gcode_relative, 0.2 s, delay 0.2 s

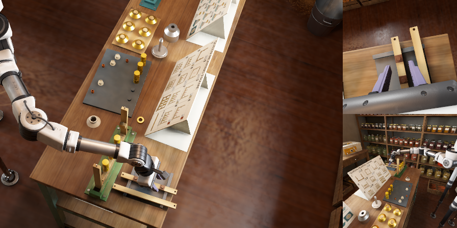R 958 -186 854, 41 2 -91, 4 -100 0, 41. Base. Camera 1015 -739 2404, -6 49 -87, 94 32 12

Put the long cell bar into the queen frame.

G4 P0
